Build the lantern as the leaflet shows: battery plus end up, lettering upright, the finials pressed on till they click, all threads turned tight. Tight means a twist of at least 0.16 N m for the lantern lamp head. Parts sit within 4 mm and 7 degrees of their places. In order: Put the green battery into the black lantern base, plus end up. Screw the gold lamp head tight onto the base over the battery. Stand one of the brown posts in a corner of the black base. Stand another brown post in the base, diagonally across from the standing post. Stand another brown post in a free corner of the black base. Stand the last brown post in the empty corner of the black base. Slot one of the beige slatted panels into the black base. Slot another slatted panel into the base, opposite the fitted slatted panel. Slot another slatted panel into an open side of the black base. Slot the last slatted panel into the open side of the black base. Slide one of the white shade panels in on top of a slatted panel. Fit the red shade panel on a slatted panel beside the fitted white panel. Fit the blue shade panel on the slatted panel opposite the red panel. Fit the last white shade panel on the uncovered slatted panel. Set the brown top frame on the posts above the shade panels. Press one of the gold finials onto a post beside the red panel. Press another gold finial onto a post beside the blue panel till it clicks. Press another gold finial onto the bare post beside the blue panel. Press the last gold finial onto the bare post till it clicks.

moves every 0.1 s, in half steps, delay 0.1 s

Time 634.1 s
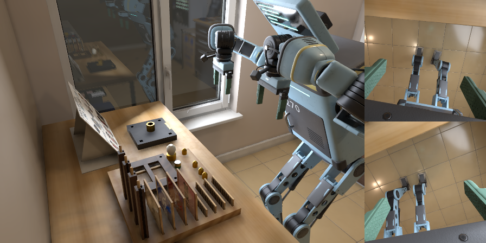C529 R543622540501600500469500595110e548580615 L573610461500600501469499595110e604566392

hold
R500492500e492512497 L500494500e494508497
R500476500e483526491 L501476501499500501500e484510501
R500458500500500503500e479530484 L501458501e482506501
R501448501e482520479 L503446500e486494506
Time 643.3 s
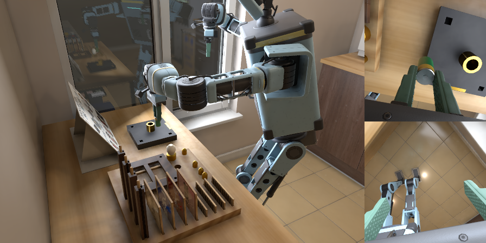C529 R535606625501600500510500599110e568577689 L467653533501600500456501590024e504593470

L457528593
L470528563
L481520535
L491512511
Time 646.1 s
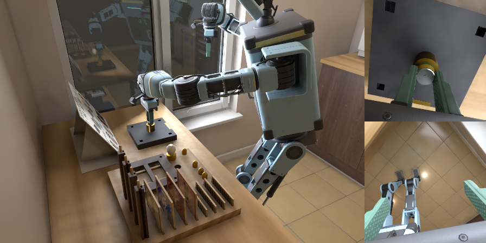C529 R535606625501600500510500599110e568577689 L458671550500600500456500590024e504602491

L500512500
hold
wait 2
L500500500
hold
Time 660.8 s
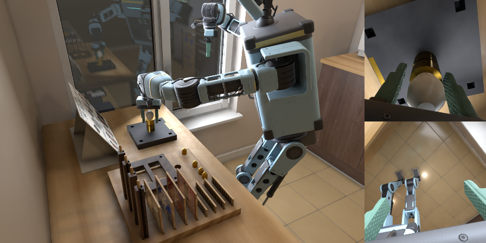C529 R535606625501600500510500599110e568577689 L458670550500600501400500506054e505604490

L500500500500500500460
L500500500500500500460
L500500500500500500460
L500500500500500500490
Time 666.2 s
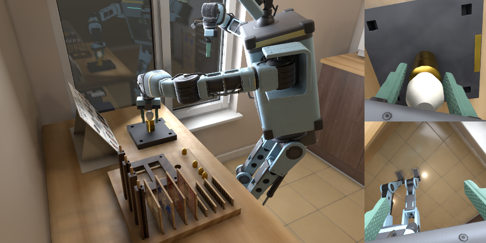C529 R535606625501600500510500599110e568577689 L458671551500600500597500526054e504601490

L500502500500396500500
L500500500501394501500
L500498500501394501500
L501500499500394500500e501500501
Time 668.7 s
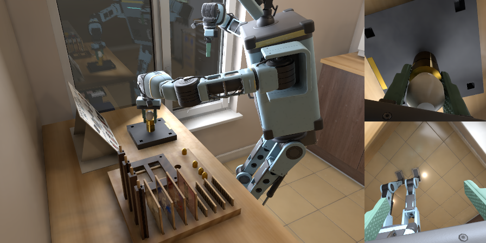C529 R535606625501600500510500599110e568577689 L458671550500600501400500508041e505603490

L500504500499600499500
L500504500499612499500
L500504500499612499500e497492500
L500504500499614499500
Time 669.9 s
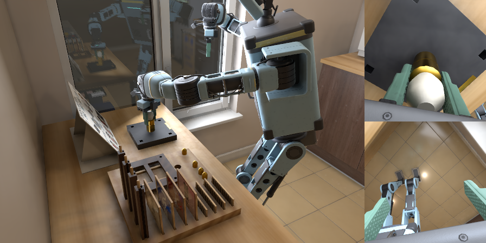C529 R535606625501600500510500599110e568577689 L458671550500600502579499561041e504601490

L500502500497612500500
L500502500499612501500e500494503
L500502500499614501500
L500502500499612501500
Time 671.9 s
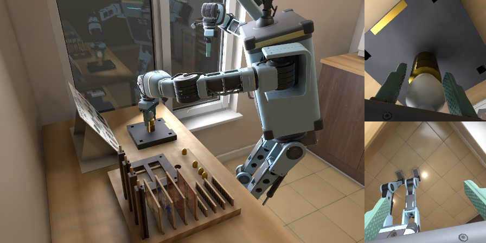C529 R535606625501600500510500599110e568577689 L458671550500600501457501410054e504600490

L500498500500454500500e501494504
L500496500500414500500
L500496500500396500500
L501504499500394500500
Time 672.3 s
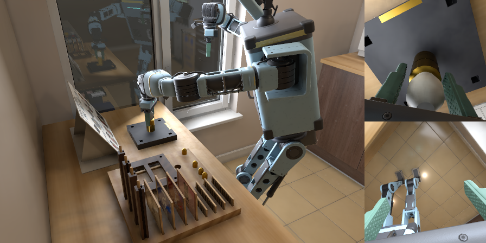C529 R535605625501600500510500599110e568577689 L458671551500600501498501400054e504600491

L499500499501392501500e497498497
L500500500501392501500
L500500500500392500500
L500500500500392500500
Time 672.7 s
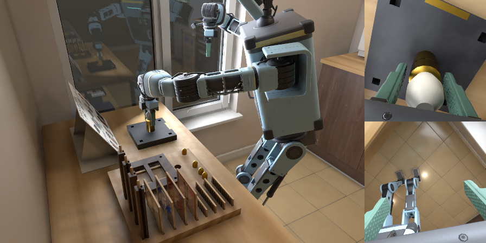C529 R535606625501600500510500599110e568577689 L458671550500600501570501429054e504600490

L500500500500392500500e500500503
L500500500501392501500
L499500501501392501500
L500502500500392500500e500502500
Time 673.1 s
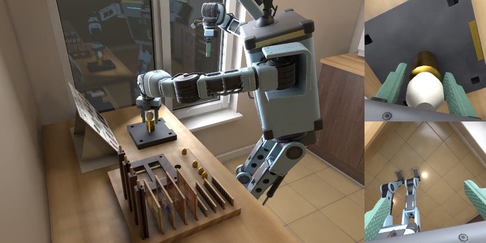C529 R535605625501600500510500599110e568577689 L458671550500600501600500501054e504601490

L500500500500392500500
L500500500500392500500
L500498500501394501500e501500499
L501500499501392501500
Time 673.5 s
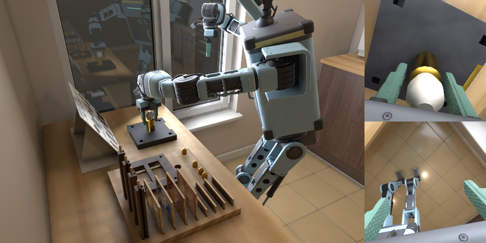C529 R535605625501600500510500599110e568577689 L458671550500600500569500572054e504601490

L500500500500390500500
L503504500500394500500
L500500500501392501500e499500499
L500500500501392501500
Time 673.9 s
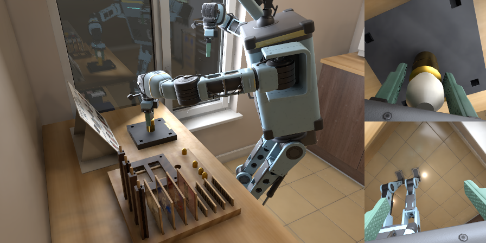C529 R535606625501600500510500599110e568577689 L458671551500600500496500600054e504602490

L500500500501392501500
L500502500500400500500
L499500499500438500500
L500500500500478500500
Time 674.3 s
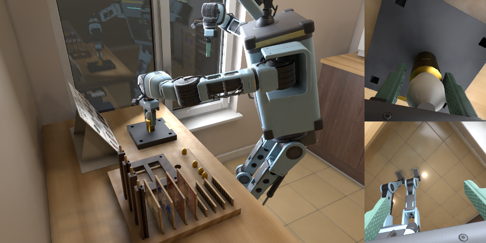C529 R535606625501600500510500599110e568577689 L458671550500600500429500570054e505603490

hold
hold
L501500501500500500460
L501500501500500500460
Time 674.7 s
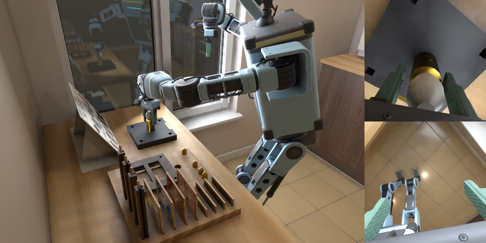C529 R535606625501600500510500599110e568577689 L458671550500600500426500568054e505603490

L500500500500500500460
L500500500500500500490
L500500500500508500490e499492499
L500502500500548500490e497492500
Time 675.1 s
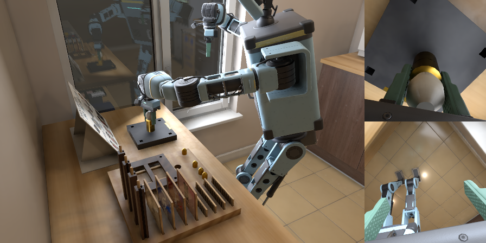C529 R535606625501600500510500599110e568577689 L458671551500600500427500568041e504603490

L500504500500588500500
L500504500499608499500
L500504500499614499500
L500504500499614499500e499494501
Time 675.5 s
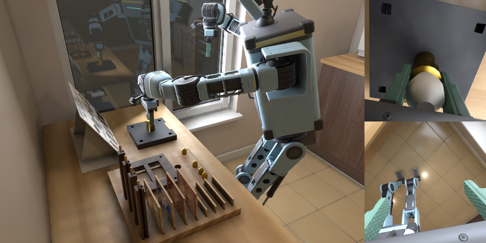C529 R535606625501600500510500599110e568577689 L458671550500600501481499598041e504603490

L500504500499614499500
L500504500499614499500
L500504500499612499500e500496506
L500504500497614500500
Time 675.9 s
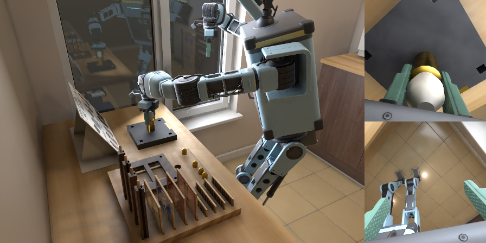C529 R535606625501600500510500599110e568577689 L458671550500600501561499579041e504601490

L500504500497614500500
L500504500497612500500
L500504500497608500500e499494504
L500504500497584500500
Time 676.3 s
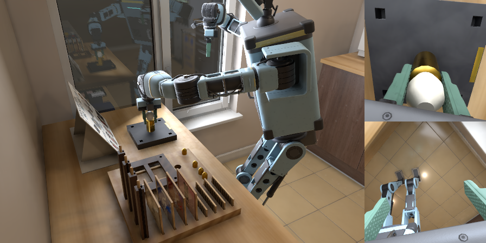C529 R535606625501600500510500599110e568577689 L458671550500600501600500508041e504601490

L500502500499558501500
L500502500500546500500
L500502500500542500500
L500502500500542500500
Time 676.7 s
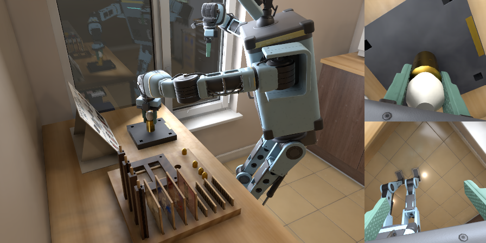C529 R535606625501600500510500599110e568577689 L458671550500600501594500465041e504600490

L500502500500542500500
L500502500500542500500
L500502500499542499500
L500502500499542499500e499494504
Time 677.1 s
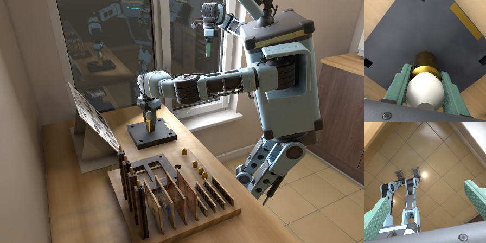C529 R535606625501600500510500599110e568577689 L458671550500600501578501438041e504601490

L500502500500542500500
L500502500499542501500
L500502500497540500500
L500502500499530499500
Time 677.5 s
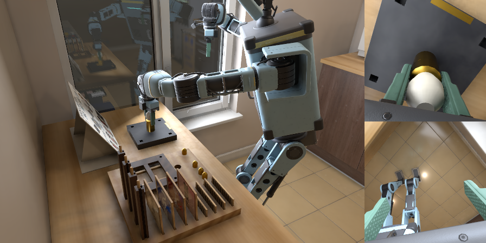C529 R535606625501600500510500599110e568577689 L458671550500600501555501417041e504600490

L500502500499520499500
L500500500500492500500
hold
hold
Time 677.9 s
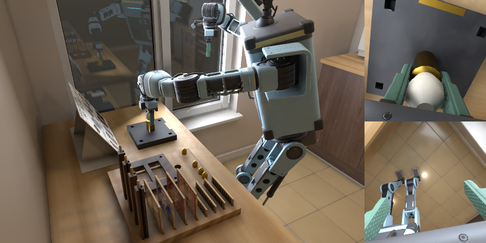C529 R535606625501600500510500599110e568577689 L458671550500600501551501414041e504600490

hold
hold
L500500500500498500517
hold
hold
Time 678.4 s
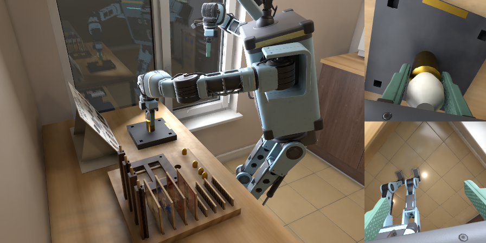C529 R535605625501600500510500599110e568577689 L458671550500600501551501414058e504600490

hold
L500484500
L500452500
L499416501
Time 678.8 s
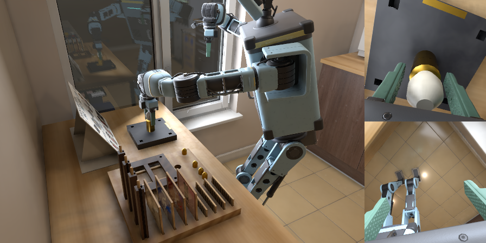C529 R535606625501600500510500599110e568577689 L458667550500600501552501414058e503598489

L501392501e493440490
L501380493e495432483
L499382473e497436472
L496400448
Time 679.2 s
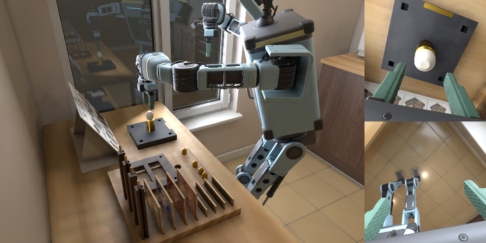C529 R535606625501600500510500599110e568577689 L458642548499600501552501414058e502585485

L494422416501502499500
L493448392500504497500
L491466380e518482407
L491480377499502499500e522488408
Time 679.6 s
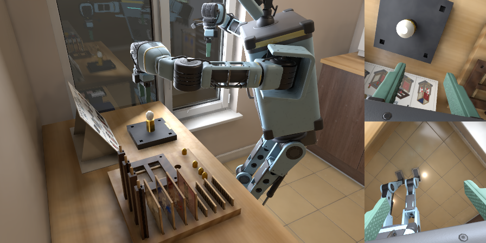C529 R535606625501600500510500599110e568577689 L457629527500600501550501413058e505579467

L490486375e528494411
L490490375500502500500e531498417
L491486377500504500500e535496424
L491490374e535498430
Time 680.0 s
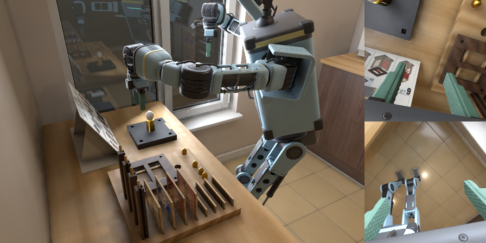C529 R535606625501600500510500599110e568577689 L455626500500600501548501412058e512578448

L490488375499502499500e533498440
L491490377499502499500e536500445
L491486377500502500500e536498451
L493490375e533498456
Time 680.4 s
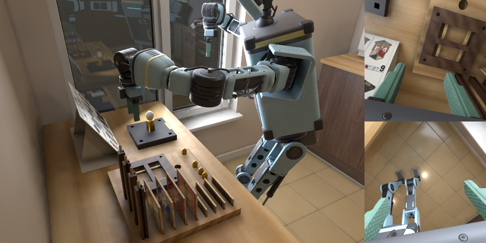C529 R535605625501600500510500599110e568577689 L453623473500600501547501412058e519577436

L493492375499502499500e527500465
L491486377e523496472
L491486383500502500500e517496480
L493490395500502500500e513496487
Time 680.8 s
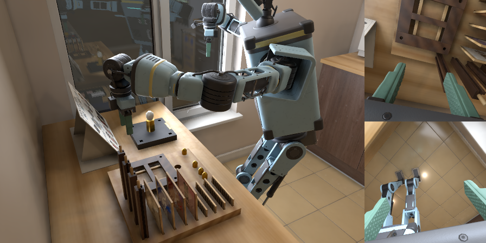C529 R535606625501600500510500599110e568577689 L451622450501600500546500411058e524577431

L494492419
L496496448
L499500479
L499500496
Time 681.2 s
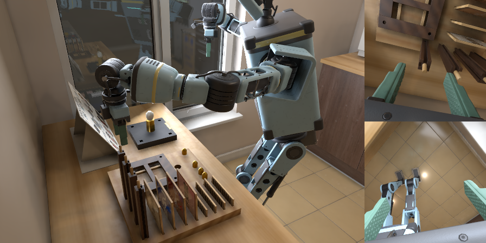C529 R535606625501600500510500599110e568577689 L450620434500600501545500411058e525577429

hold
L500500500500502500500
hold
hold
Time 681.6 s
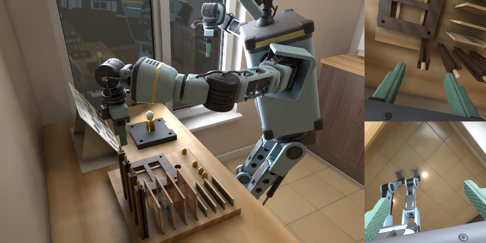C529 R535606625501600500510500599110e568577689 L450620434500600500544500410058e526577429

L494532500500500500486
L489564500499500501500
L490578498
L496572499
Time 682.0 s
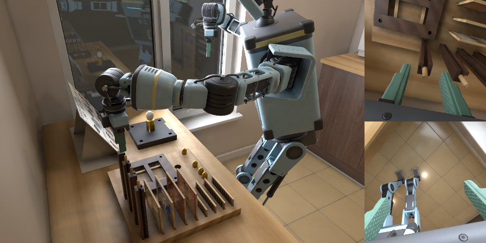C529 R535606625501600500510500599110e568577689 L448631434500600500544500410044e525581429

L500566500
L500554500
L500532500
L500512500
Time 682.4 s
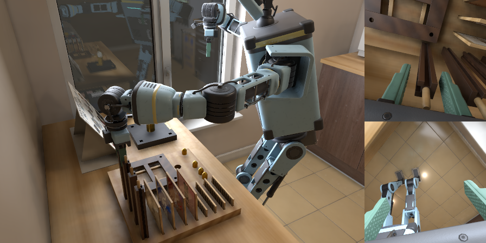C529 R535606625501600500510500599110e568577689 L448642434500600500544500410044e525586429

hold
L500500500500502500500
hold
hold
L500500500500500500460
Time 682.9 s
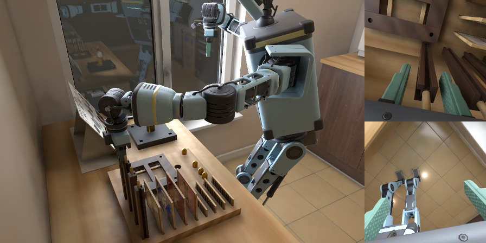C529 R535606625501600500510500599110e568577689 L448643434500600500544500410044e525586429

L500500500500500500460
L500500500500500500466
hold
L500492500
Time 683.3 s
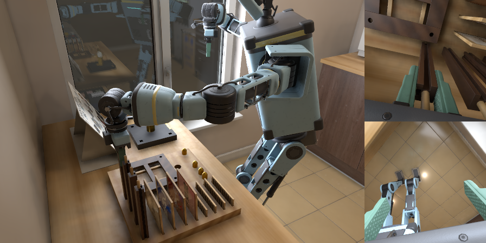C529 R535606625501600500510500599110e568577689 L448643434500600500544500410021e525586429

L500460500e501476499
L500420503
L501388510
L501380527
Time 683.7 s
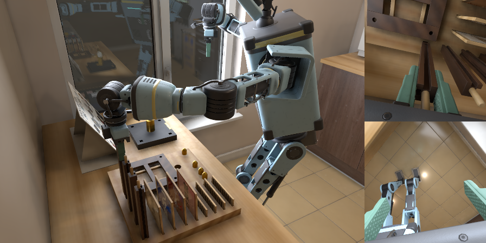C529 R535606625501600500510500599110e568578689 L448631434500600500544500410021e525580429

L501406564
L500446600e483474525
L499486624e478488529
L500512632e476500532
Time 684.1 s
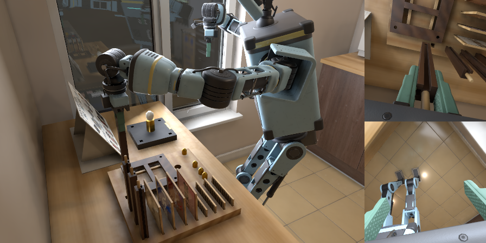C529 R535605625501600500510500599110e568577689 L448614450499600500544500410021e521574434

L502530633e470510538
L500530634e467510546
L500534632e466512553
L502534633501502501500e464510560
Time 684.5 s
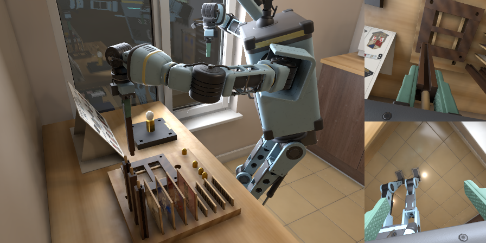C529 R535606625501600500510500599110e568578689 L449619475500600500544500410021e516575441

L502536630e465512568
L500532632e464512577
L500534629e467514583
L502534622e472514586
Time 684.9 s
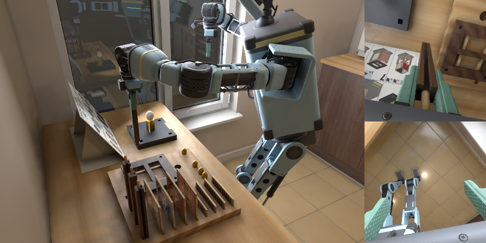C529 R535606625501600500510500599110e568578689 L449627508500600500543500410021e506579461

L501528592e482512568
L501528561
L501522527
hold
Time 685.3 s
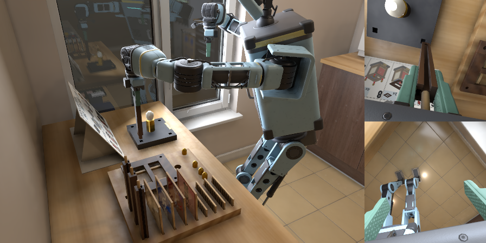C529 R535606625501600500510500599110e568577689 L449634526500600500543500410021e504581471

hold
hold
hold
hold
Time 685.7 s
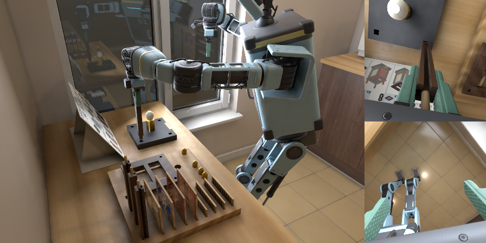C529 R535606625501600500510500599110e568577689 L449634526500600500543500410021e504581471

L501500501
L501504501
L500508500
L500512500
L500512500
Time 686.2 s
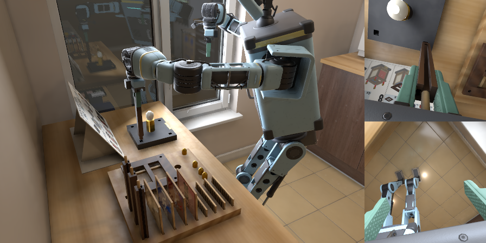C529 R535606625501600500510500599110e568577689 L449635526500600501543501410021e504582471

L500512500
L500510500
L500512500
L500512500
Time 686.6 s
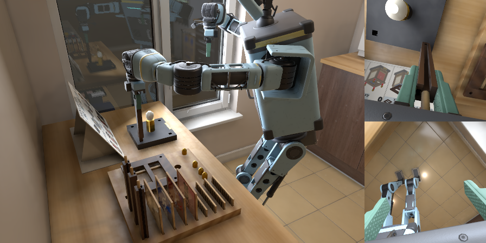C529 R535606625501600500510500599110e568577689 L449638526500600500543500410021e504583471

L500512500
L500510500
L500510500
L500510500
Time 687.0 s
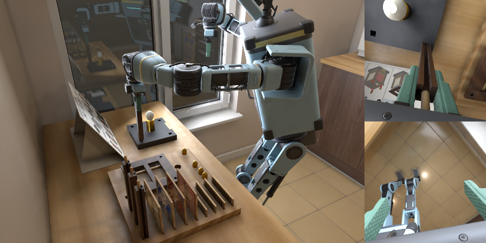C529 R535606625501600500510500599110e568577689 L449640526500600500543500410021e504585471

L500512500
L500512500
L500508500
hold
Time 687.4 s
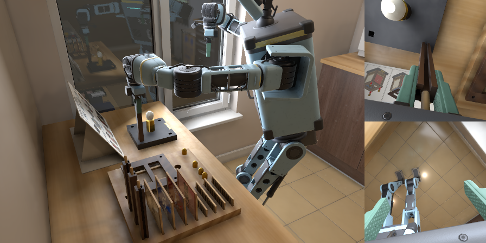C529 R535606625501600500510500599110e568577689 L449643526500600500543500410021e504586471

hold
L500504500500502500523
hold
hold
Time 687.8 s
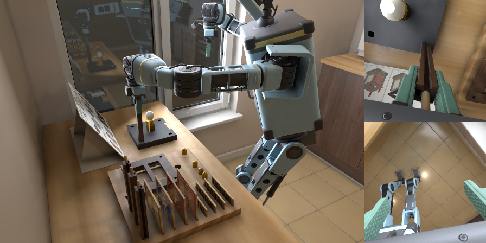C529 R535606625501600500510500599110e568577689 L449643526500600500542500409038e504586471

hold
L500488500
L500454500
L500416500500498500500e500454503
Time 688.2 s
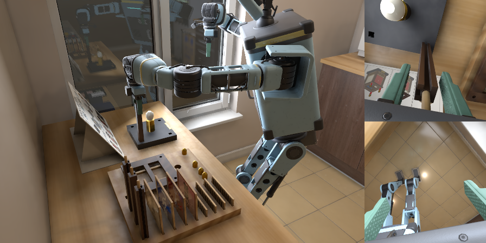C529 R535606625501600500510500599110e568577689 L449639526500600500542500409044e504584471

L501386499e503438503
L502380487500494500500e506438500
L502402451501478499500e510450473
L505434411501462499500
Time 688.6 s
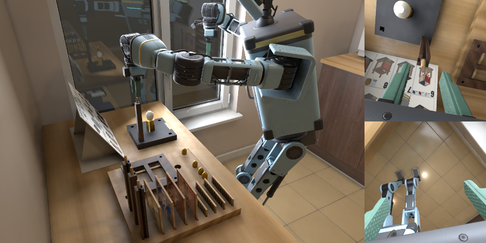C529 R535605625501600500510500599110e568577689 L449616521500600501549501413044e505572469

L507478381499452499500
L506500369500444500500
L507512364500442500500
L507512364500442500500e542508411
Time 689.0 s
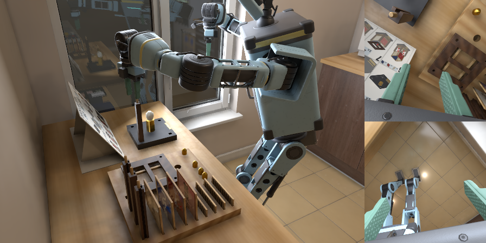C529 R535606625501600500510500599110e568577689 L451614494500600501579501439044e512573449

L507512364499442499500e545504423
L507512364499442499500e543508433
L507512364500442500500e543510438
L508516366500442500500e542510445
